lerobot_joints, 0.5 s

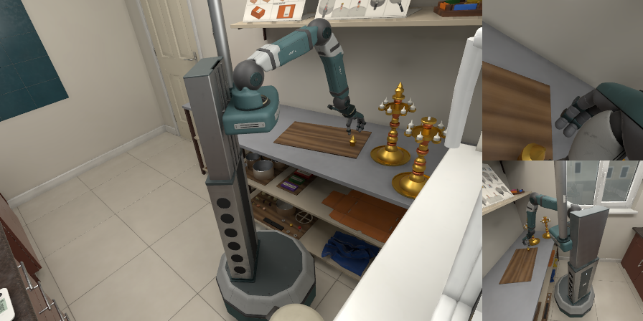R joints -38 70 94 -21 5, 505 375 98, -3 4 -100, 83 56 0, 42, tips 15 18 124, 21 75 125, 4 76 125. Torso joints 810. Base. Camera 244 -1036 865, -21 82 -53, 98 15 -15
{"j1.pos": -38.3, "j2.pos": 69.8, "j3.pos": 93.9, "j4.pos": -20.9, "j5.pos": 5.0, "grip.pos": 44, "thumb_x.pos": 15.0, "thumb_y.pos": 18.1, "thumb_z.pos": 124.2, "index_x.pos": 20.9, "index_y.pos": 75.5, "index_z.pos": 125.1, "middle_x.pos": 4.1, "middle_y.pos": 75.5, "middle_z.pos": 125.2, "t1.pos": 809.8, "forward.pos": 0.0, "left.pos": 0.0, "turn_left.pos": 0.0}

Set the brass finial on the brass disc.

{"j1.pos": -38.6, "j2.pos": 78.8, "j3.pos": 86.4, "j4.pos": -22.5, "j5.pos": 5.0, "grip.pos": 35, "thumb_x.pos": 15.0, "thumb_y.pos": 23.1, "thumb_z.pos": 124.2, "index_x.pos": 20.9, "index_y.pos": 71.5, "index_z.pos": 125.0, "middle_x.pos": 4.1, "middle_y.pos": 70.5, "middle_z.pos": 125.2, "t1.pos": 809.8, "forward.pos": 0.1, "left.pos": 0.0, "turn_left.pos": 0.0}
